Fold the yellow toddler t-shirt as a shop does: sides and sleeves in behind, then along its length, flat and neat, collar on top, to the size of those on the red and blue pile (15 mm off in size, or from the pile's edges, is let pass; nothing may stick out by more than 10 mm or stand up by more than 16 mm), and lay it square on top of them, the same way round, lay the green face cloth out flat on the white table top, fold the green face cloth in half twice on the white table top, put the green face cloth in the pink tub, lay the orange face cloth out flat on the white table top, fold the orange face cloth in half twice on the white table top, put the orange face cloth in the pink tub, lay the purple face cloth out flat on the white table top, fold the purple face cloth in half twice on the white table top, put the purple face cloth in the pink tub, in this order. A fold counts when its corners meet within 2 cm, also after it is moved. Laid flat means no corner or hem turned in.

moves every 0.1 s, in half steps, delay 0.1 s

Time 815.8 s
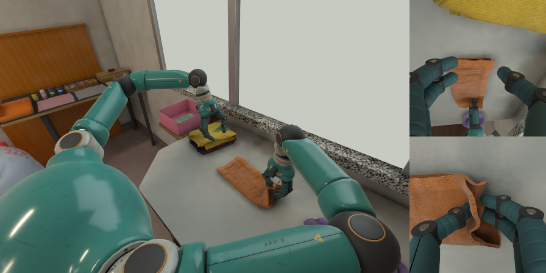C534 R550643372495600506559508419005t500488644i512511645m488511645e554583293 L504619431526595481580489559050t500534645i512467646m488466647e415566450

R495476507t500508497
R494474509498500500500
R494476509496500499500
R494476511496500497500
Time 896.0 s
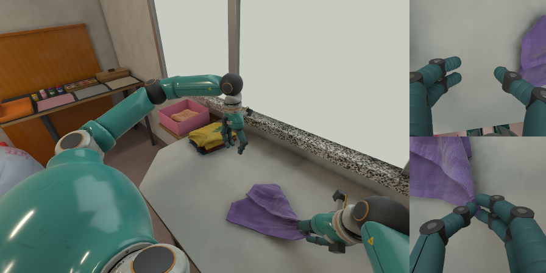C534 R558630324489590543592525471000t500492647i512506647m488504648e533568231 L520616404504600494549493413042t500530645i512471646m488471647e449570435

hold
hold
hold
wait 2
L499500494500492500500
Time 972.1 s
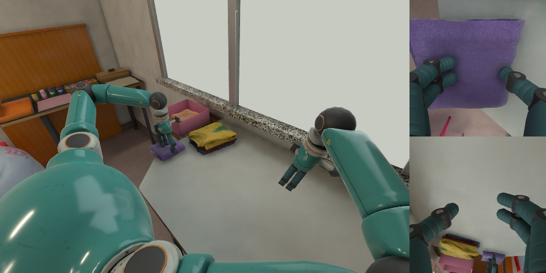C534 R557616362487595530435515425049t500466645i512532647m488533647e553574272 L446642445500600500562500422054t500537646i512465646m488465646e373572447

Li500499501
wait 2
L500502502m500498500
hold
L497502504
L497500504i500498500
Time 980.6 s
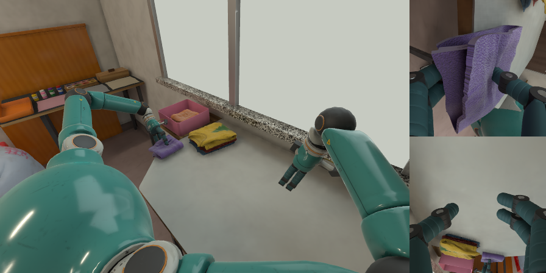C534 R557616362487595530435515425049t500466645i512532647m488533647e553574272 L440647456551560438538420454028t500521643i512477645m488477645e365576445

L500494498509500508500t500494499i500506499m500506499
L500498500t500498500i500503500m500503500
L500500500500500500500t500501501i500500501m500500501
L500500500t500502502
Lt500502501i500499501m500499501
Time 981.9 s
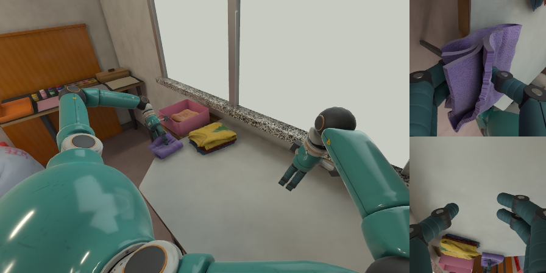C534 R557616362487595530435515425049t500466645i512532647m488533647e553574272 L439645456543573448547432444017t500517644i512483646m488483646e362573443

L502490498520500514500t500492498m500507498
L502492498516500513500i500505499
L500494498512500511500t500494498i500505499m500505499
L500496498511500508500t500493498
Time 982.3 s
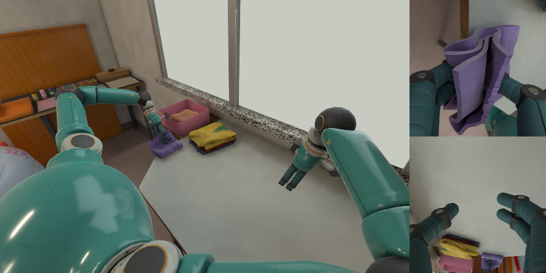C534 R557616362487595530435515425049t500466645i512532647m488533647e553574272 L439643456535583458553445436009t500513643i512487645m488487645e360571441

L500496500507500505500i500506499m500506499
hold
Lt500493497m500507498
L500500500500500502500t500492497i500507498
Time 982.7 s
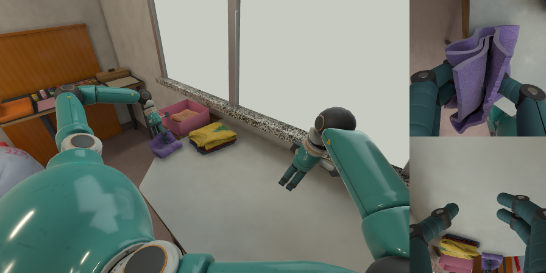C534 R557616362487595530435515425049t500466645i512532647m488533647e553574272 L439642456532586461555450433008t500513644i512488646m488487645e360571441

hold
hold
Lm500507498
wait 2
Lt500491497
L502496498502500500500
L503490496504500501500
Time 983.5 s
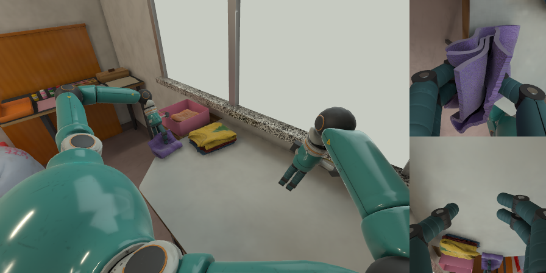C534 R557616362487595530435515425049t500466645i512532647m488533647e553574272 L439642456531587461555450433007t500513644i512488646m488488646e360571441

L505484493505500503500i500508497
L508480491505500505500m500508497
L508476489505500505500t500491496
L509476487507500505500
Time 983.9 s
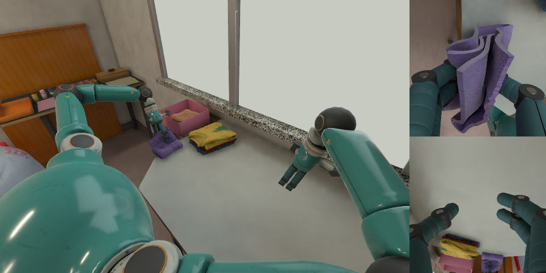C534 R557616362487595530435515425049t500466645i512532647m488533647e553574272 L441639454529589465557454432007t500512644i512488646m488488646e360570441

L511474488509500508500
L513472486511500508500
L511470484511500508500
L511468486511500508500
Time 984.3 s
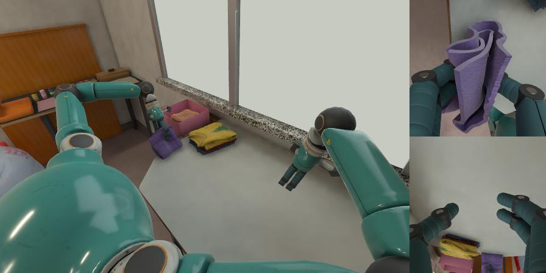C534 R557616362487595530435515425049t500466645i512532647m488533647e553574272 L443633452524593471559462429007t500512644i512488646m488488646e360570441

L511468486510500510500
L511466486509500508500
L513464488509500506500
L510464490507500505500
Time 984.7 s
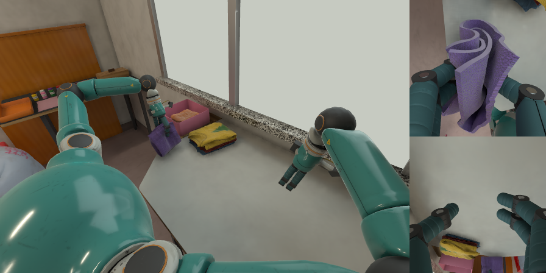C534 R557616362487595530435515425049t500466645i512532647m488533647e553574272 L445626449519596478561471426007t500512644i512488646m488488646e363569442

L510464490507500507500
L512464490507500507500
L512464490505500505500
L513466488504502503500
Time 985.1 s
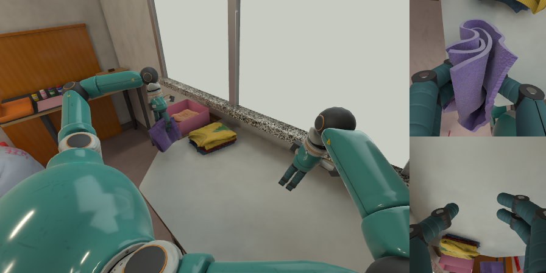C534 R557616362487595530435515425049t500466645i512532647m488533647e553574272 L448618447514598483562478425007t500512644i512488646m488488646e367569444

L514466489
L516468491502500502500e521492506
L516470491
L516470489502500500500
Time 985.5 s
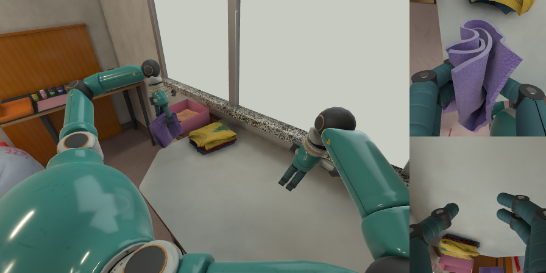C534 R557616362487595530435515425049t500466645i512532647m488533647e553574272 L451610445512598485562480424007t500512644i512488646m488488646e371569446

L514474491502500502500
L516474491
L516476493
L516478493502500500500
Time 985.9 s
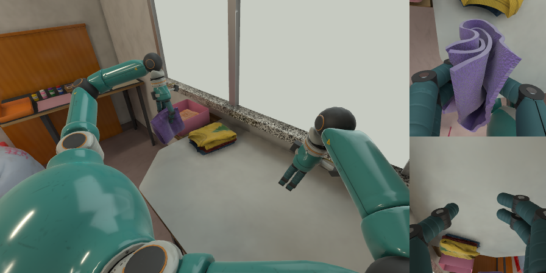C534 R557616362487595530435515425049t500466645i512532647m488533647e553574272 L455604443512598485563481424007t500512644i512488646m488488646e376568447

L514480493
L511482494
L509488496
hold
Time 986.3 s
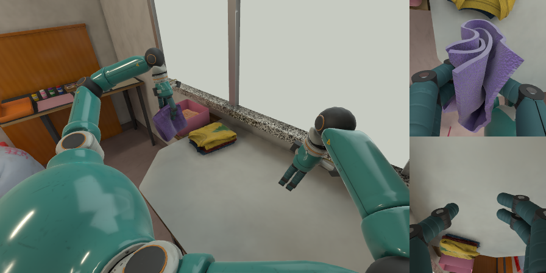C534 R557616362487595530435515425049t500466645i512532647m488533647e553574272 L457600441512598486563482424007t500512644i512488646m488488646e380567448

hold
hold
hold
hold
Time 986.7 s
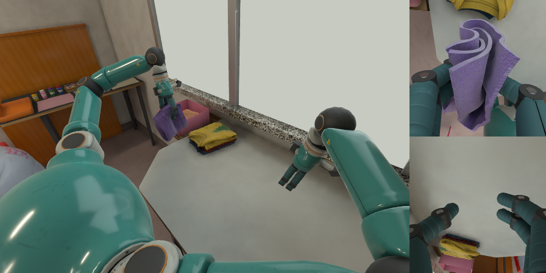C534 R557616362487595530435515425049t500466645i512532647m488533647e553574272 L458600441511598486563482424007t500512644i512488646m488488646e381567448

hold
hold
hold
hold
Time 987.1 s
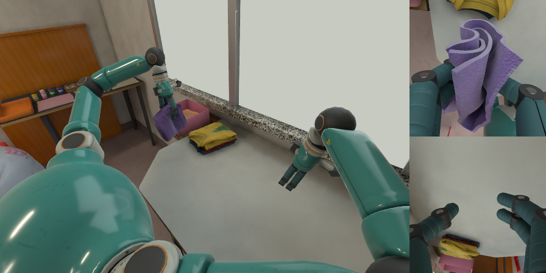C534 R557616362487595530435515425049t500466645i512532647m488533647e553574272 L458600441511598486563482424007t500512644i512488646m488488646e381567448

hold
hold
hold
hold
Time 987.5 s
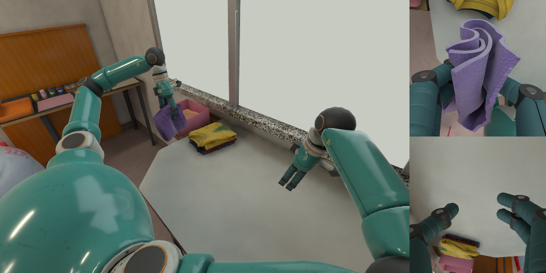C534 R557616362487595530435515425049t500466645i512532647m488533647e553574272 L458600441511598486563482424007t500512644i512488646m488488646e381567448

hold
hold
hold
B500504500
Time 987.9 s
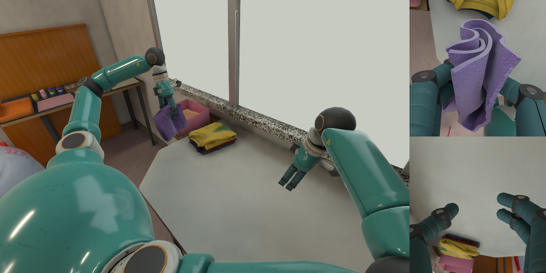C534 R557616362487595530435515425049t500466645i512532647m488533647e553574272 L458600441511598486563482424007t500512644i512488646m488488646e381567448

B500510500
B500517500
B500522500
B500527500
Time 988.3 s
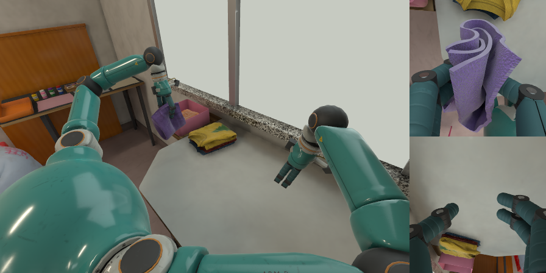C534 R554616366487595530435515425049t500466645i512532647m488533647e551574275 L455600445511598486563482424007t500512644i512488646m488488646e378567451

B500530500
B500533500
B500534500
B500535500
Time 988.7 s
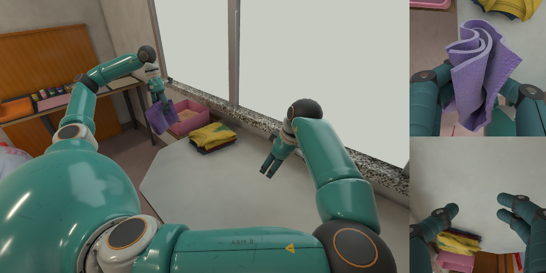C534 R545616377487595530435515425049t500466645i512532647m488533647e543574285 L446600456511598486563482424007t500512644i512488646m488488646e370567461

B500535499
B500534499
B500531500
B500528500
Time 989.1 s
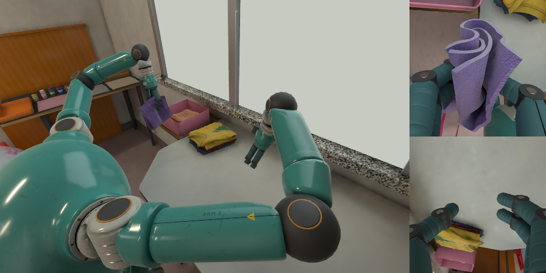C534 R536616388488595530435515425049t500466645i512532647m488533647e533574296 L436600467511598486563482424007t500512644i512488646m488488646e361567473

B500524500
B500520500
B500515500
B500509500
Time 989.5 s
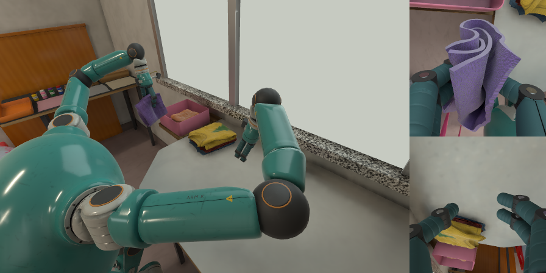C534 R529616396488595530435515425049t500466645i512532647m488533647e526574305 L430600475512598486563482424007t500512644i512488646m488488646e354567482

hold
hold
hold
hold
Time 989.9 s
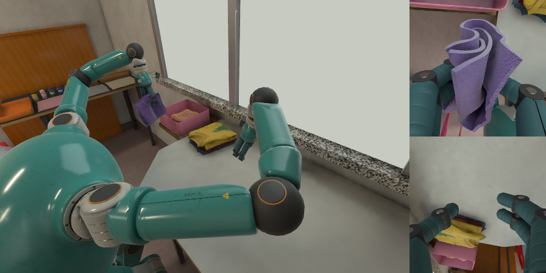C534 R528616397487595530435515425049t500466645i512532647m488533647e524574306 L429600476511598486563482424007t500512644i512488646m488488646e352567483

hold
hold
hold
hold
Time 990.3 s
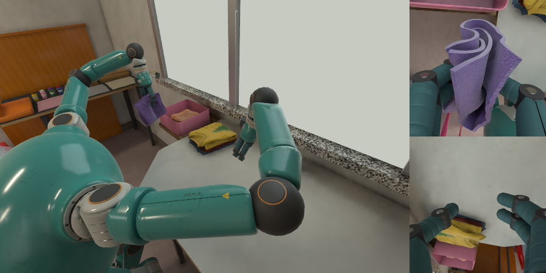C534 R528616397487595530435515425049t500466645i512532647m488533647e524574306 L429600476511598486563482424007t500512644i512488646m488488646e352567483

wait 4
L507496505
L515490509
L520488512
L522488514502500500500
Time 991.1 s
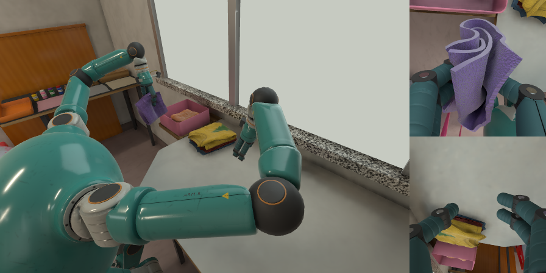C534 R528616397488595530435515425049t500466645i512532647m488533647e524574306 L430599477511598486563482424007t500512644i512488646m488488646e354567484

L524486515
L527486516
L529488518502500502500
L531490520
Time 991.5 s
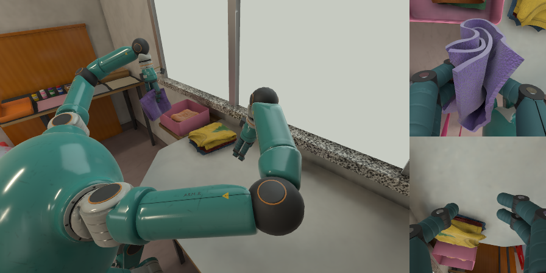C534 R528616397488595530435515425049t500466645i512532647m488533647e524574306 L436596480511598487563483424007t500512644i512488646m488488646e360566485

L533496521
L535498521
L537500522502500500500
L538500524
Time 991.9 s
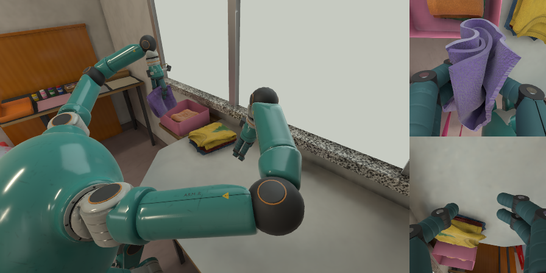C534 R528616397488595530435515425049t500466645i512532647m488533647e524574306 L443595485510599487563484424007t500512644i512488646m488488646e369566485

L540500524
L542500525
L540500524502500500500
L540500524e542494492
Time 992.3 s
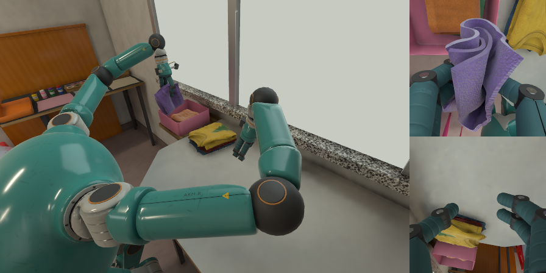C534 R528616397488595530435515425049t500466645i512532647m488533647e524574306 L451595491510599488563484424007t500512644i512488646m488488646e379566485

L540500522e543492490
L539500520502500500500
L537500520
L537502520
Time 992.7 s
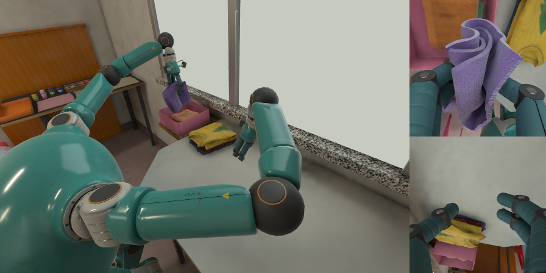C534 R528616397488595530435515425049t500466645i512532647m488533647e524574306 L460595496509599488563485424007t500512644i512488646m488488646e388565483

L537512520502500500500
L535522517
L530528514502500500500
L524532511
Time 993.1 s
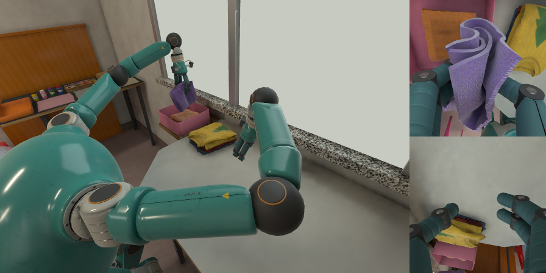C534 R528616397488595530435515425049t500466645i512532647m488533647e524574306 L468598500509599489563486424007t500512644i512488646m488488646e398566481

L515532505502500500500
L506530501
L502528498
L502528498
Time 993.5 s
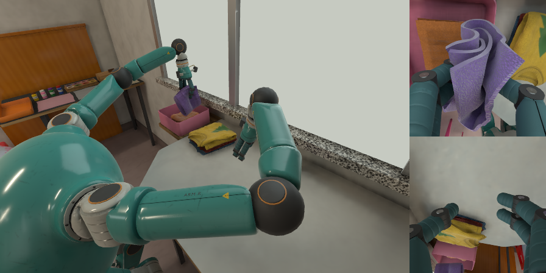C534 R528616397487595530435515425049t500466645i512532647m488533647e524574306 L471605501508599490563487423007t500512644i512488646m488488646e401569480

L502526500
L500524500
L500514500
hold
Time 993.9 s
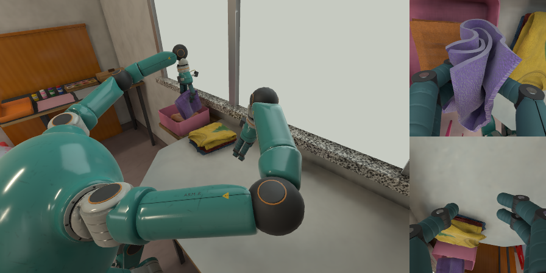C534 R528616397487595530435515425049t500466645i512532647m488533647e524574306 L472610501508599490563487423007t500512644i512488646m488488646e400571482

hold
hold
hold
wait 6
L498504502
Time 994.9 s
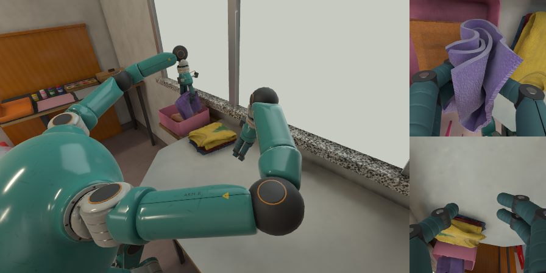C534 R528616397487595530435515425049t500466645i512532647m488533647e524574306 L472611501508599490563487423007t500512644i512488646m488488646e400572482

L497510504498500500500
L497516504496498497500
L495516503496498497500
L495516505496500497500
